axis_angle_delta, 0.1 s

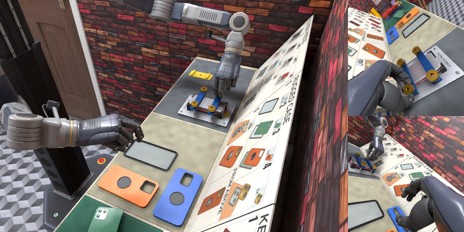R 437 -139 142, 39 35 -85, 63 56 53, 37, tips 15 20 125, 24 73 125, 6 73 125, -10 40 66, -21 39 59. L 562 265 69, 1 0 -100, -1 100 0, 18, tips 15 -30 124, 24 -65 126, 6 -62 125, -11 -43 56, -22 -42 51. Base. Camera 755 -507 635, -34 67 -66, 90 42 -3

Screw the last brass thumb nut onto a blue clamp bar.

right position: 0.0 0.0 0.0; rotation: 0.73 0.56 0.39 0.1; gripper: 3.7; thumb: 0.0 0.0 0.0; ring: 0.0 0.1 0.0; little: 0.0 0.0 0.0
left position: 0.0 0.0 0.0; rotation: 0.01 0.02 -1.00 15.2; gripper: 0.3; thumb: 0.0 -1.0 -0.3; index: -0.1 0.7 -0.2; middle: 0.0 0.5 -0.2; ring: 0.0 0.0 0.0; little: 0.1 0.1 0.1
base: 0.0 0.0 0.0
